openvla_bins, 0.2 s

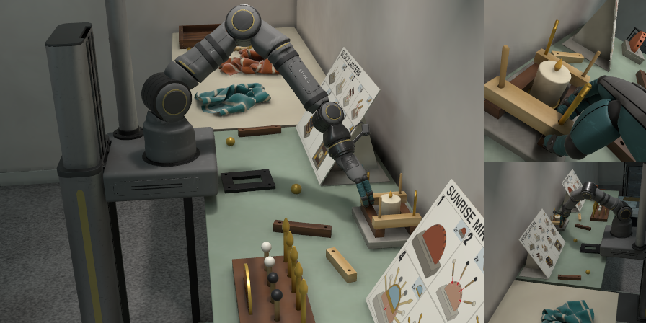R 301 87 1644, 38 84 40, 8 40 -91, 29, tips 12 19 104, 17 60 105, 3 60 106. Base. Camera 836, -3 -91 -42

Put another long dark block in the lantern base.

128 126 127 128 128 128 94 128 128 128 128 128 128 128 128 128 128 128 128
